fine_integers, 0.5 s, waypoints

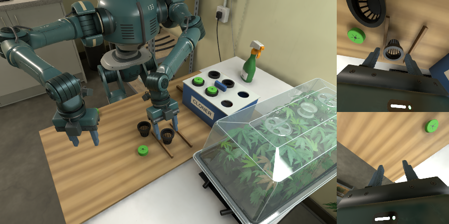R 520 -395 164, 0 0 -100, 49 87 0, 52. L 547 -115 70, 27 2 -96, -2 100 1, 69. Base. Camera 1003 -400 681, -61 39 -68, 53 85 1
51982,-39545,16400,7882,30397,65,5190,54669,-11475,6950,-326,28668,247,6889,0,0,0

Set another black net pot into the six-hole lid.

51955,-39558,16418,7881,30398,65,5190,54674,-11464,6961,-328,28669,249,5089,-21,39,0
